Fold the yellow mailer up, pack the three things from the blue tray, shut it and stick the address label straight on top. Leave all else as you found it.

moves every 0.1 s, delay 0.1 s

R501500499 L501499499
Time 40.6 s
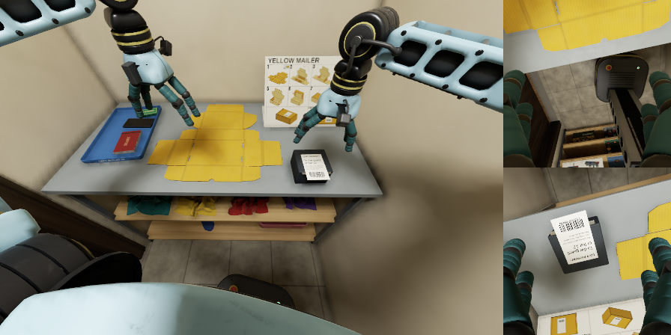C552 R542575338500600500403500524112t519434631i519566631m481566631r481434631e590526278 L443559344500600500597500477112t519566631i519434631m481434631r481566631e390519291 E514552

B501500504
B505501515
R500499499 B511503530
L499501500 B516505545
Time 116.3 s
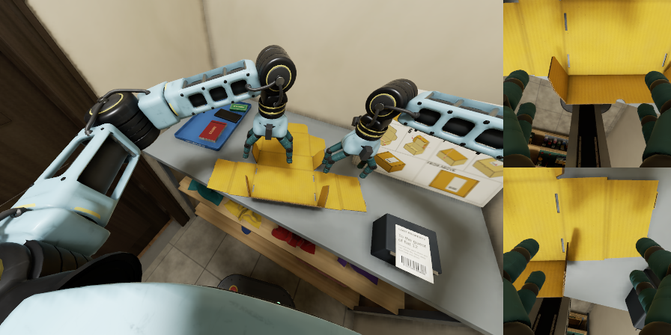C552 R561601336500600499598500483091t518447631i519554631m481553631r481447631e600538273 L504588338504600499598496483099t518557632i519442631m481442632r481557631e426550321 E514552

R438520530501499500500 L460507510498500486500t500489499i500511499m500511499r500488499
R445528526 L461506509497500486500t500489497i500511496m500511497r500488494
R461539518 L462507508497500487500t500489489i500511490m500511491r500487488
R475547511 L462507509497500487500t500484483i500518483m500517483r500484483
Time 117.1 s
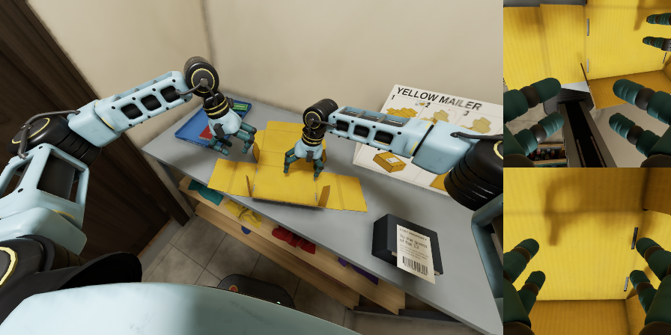C552 R539621347500600499599500483091t518447631i519554631m481553631r481447631e583548287 L483592344532595495593468484040t519527612i519472613m481471613r481528613e401557310 E514552

R500524499 L464510509498500487500t500497498i500506497m500506497r500495497
R501516499 L465512508498500488500t500497499i500502499m500502499r500498499
L468515507498500489500i500502499m500502499r500497499
L471519507498500490500t500496498i500506497m500506497r500494497
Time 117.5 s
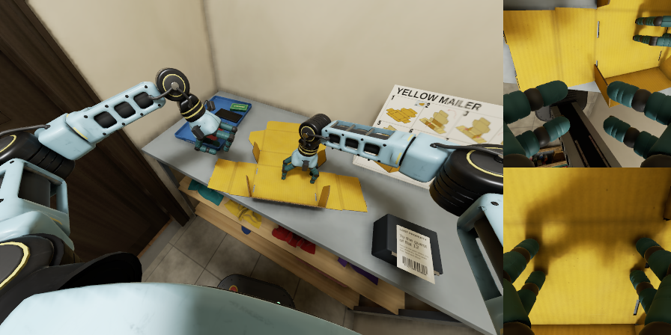C552 R539630347500600500599500483091t518447631i519554631m481554631r481447631e582552288 L471596348546588492587453485028t519522609i519477609m481477609r481522609e389559300 E514552

Rt500499500i500499500 L477523507498500491500t500493496i500513493m500513493r500488494
L481525506499499493500t500500501i500501500m500501500r500500501
Rm500499500r500499500 L486527504499499495500t500503502i500496502
L490528502r500506503
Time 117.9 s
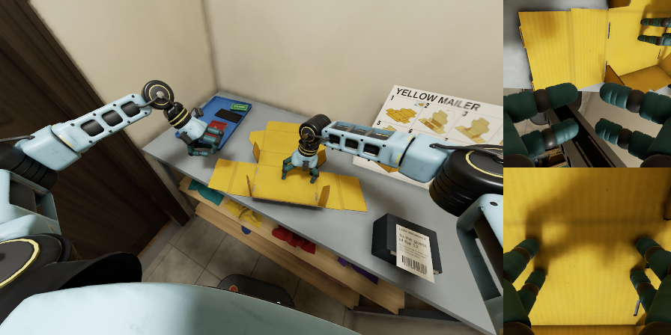C552 R539630348500600500599500483091t518447631i519554631m481554631r481447631e582553288 L464601350554584491583445486016t519517607i519485606m481485606r481515606e386560296 E514552

L494529501500500498500
Ri500499500 L497529501
L499529500
L500529500
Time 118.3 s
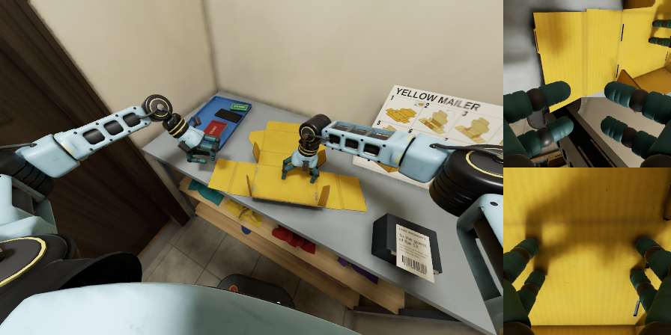C552 R539630348500600500599500483091t518447631i519554631m481553631r481447631e582553288 L461611351557582491581443486026t519521609i519479609m481480609r481521609e385563295 E514552

Rt501499500 L500529500
L500529500
L500529500
Ri500498501 L500528500
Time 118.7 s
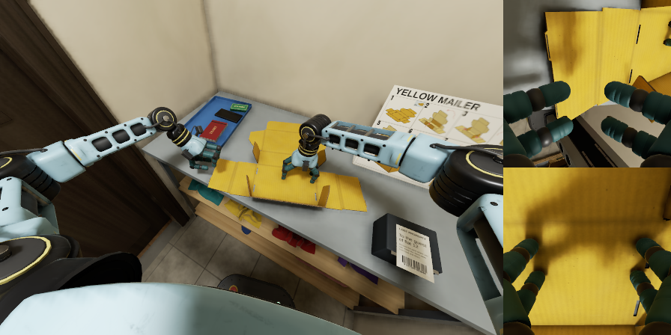C552 R539630348500600500599500483091t519447631i519554631m481553631r481447631e582553288 L461619351557582490581443487026t519521609i519479609m481480609r481521609e385565295 E514552

L501520499
hold
hold
hold
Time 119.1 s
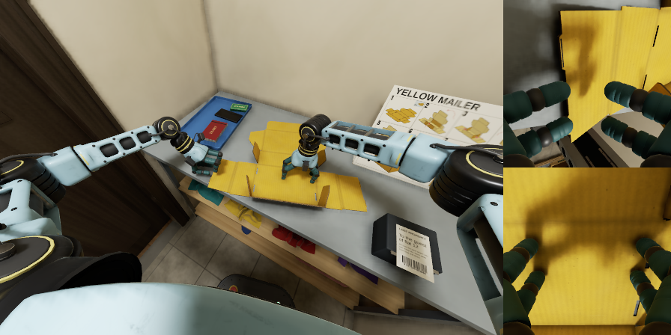C552 R539630348500600500599500484091t519447631i519554631m481553631r481447631e582553288 L461626351557582491581443486026t519521609i519479609m481480609r481521609e386567295 E514552

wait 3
L501500501
L502500502
hold
hold
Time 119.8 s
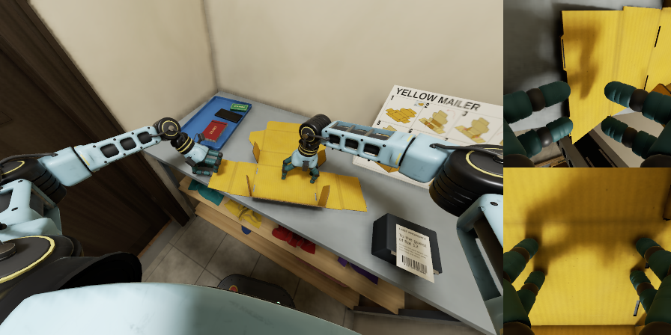C552 R539630348500600500599500484091t519447631i519554631m481553631r481447631e582553288 L461627351557582491581443486026t519521609i519479609m481480609r481521609e387567295 E514552

hold
Rt500499500m500500501
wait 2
L501506500500500504500
Rt499500500i500497501 L501513500501500507500
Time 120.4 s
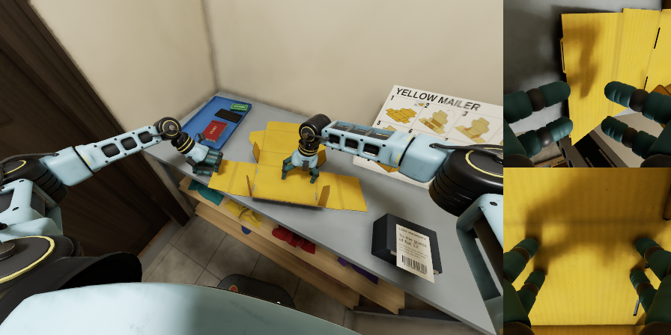C552 R539630348500600500599500483091t519447631i519554631m481553631r481447631e582553288 L461627351556582491581443486026t519521609i519479609m481480609r481521609e387567295 E514552

L503517500501500510500
L504517500502500510500
Ri500497500 L506513499
Rt501500500 L507509498
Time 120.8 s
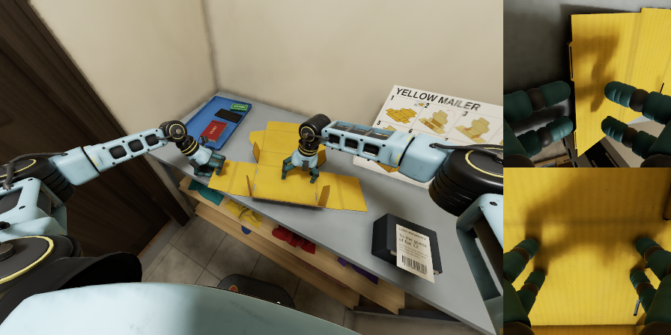C552 R539630348500600500599500483091t518447631i519554631m481553631r481447631e582552288 L462632351549587492586451486026t519521609i519479609m481480609r481521609e388568297 E514552

L507504499
L507501499500500499500
L506496499499500495500
Rm500499500 L506492499498500491500i500500501
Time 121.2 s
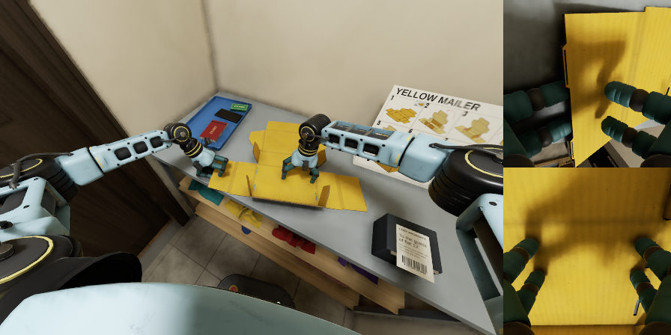C552 R539630348500600500599500483090t519446631i519553631m481553631r481447631e582553288 L464633351547588492587452486026t519521609i519479609m481480609r481521609e390569298 E514552

L506488499498500490500
Rt500501500 L506485499498500490500
Ri500499500 L509484498499500492500
L512483498499500494500
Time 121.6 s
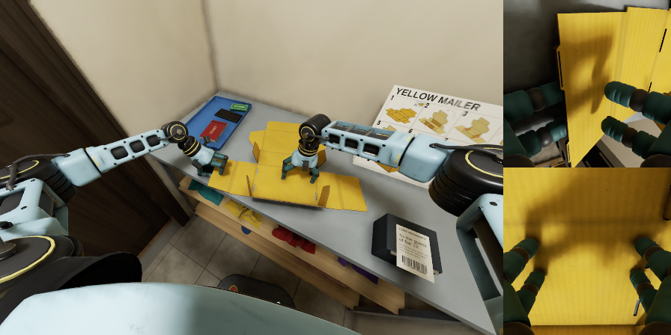C552 R539630348500600500599500483090t519446631i519553631m481553631r481447631e582553288 L466629350557582490581443487026t519521609i519479609m481479609r481521609e389569297 E514552

Ri500499501 L517482497500500497500e502496504
Rt500500501r500500501 L520481497500500500500e504494507
L522480496500500503500
L524479496501500504500
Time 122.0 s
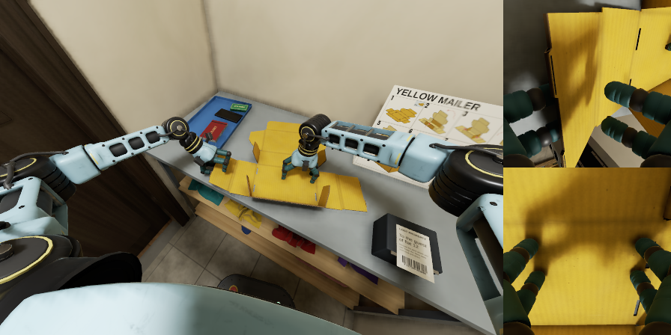C552 R539630348500600500599500483090t519447631i519553631m481553631r481447631e582553288 L471623350558581490580441487026t519521609i519479610m481479609r481521609e389568298 E514552

L528472495501500505500i500500499
L533463495501500505500
L540459494
Ri500499501 L546460492500500504500
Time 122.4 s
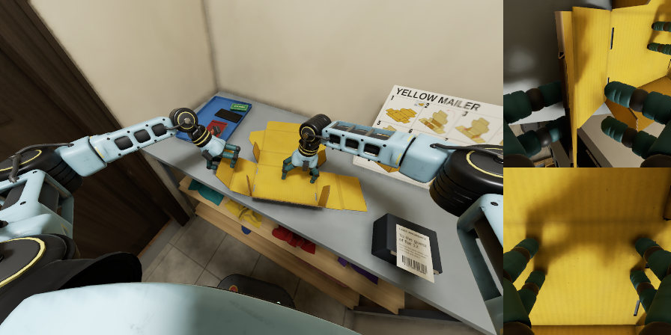C552 R540630348500600500599500483090t519447632i519553631m481554631r481447632e582553288 L480614348554584491583445486026t519521609i519479609m481479609r481521609e393566303 E514552

L551467491501500504500i500501500
Rt500500499 L554475491501500504500
Rr500499499 L555484491501500503500
L554493491500500502500
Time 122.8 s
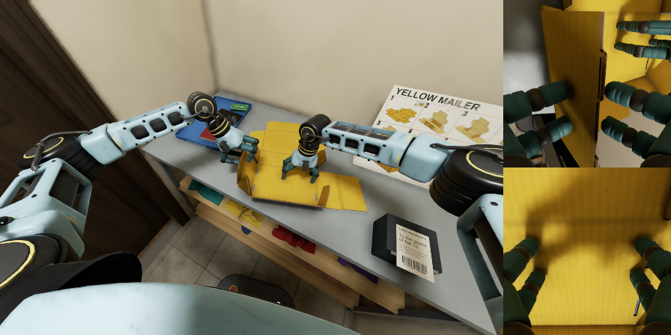C552 R539630348500600500599500483090t519447631i519553631m481553631r481447632e582552288 L493605346551586492585449486026t519521609i519479609m481479609r481521609e400565309 E514552

L551503491
Ri500499500 L544508492500500502500
Ri500499500 L530495494502500509500i500500501
Rt500500501i500500501r500500501 L514476497504500518500
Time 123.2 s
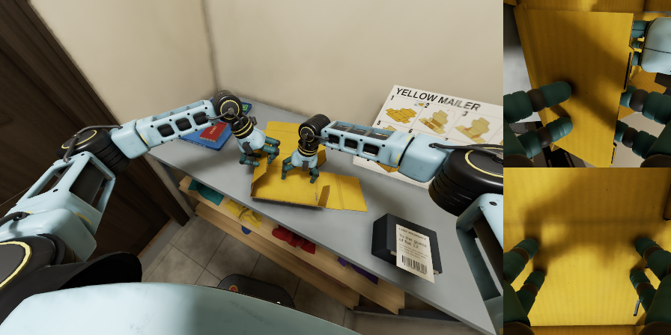C552 R539630348501600500599499483090t519447630i519553631m481553631r481446630e582552288 L508605344548587491586451486025t519521609i519480608m481479609r481521609e412566315 E514552

Ri500500501 L504460499505500526500
L499452499505500530500
Ri500501500 L499456491505500532500
R502504498 L501463482505500532500
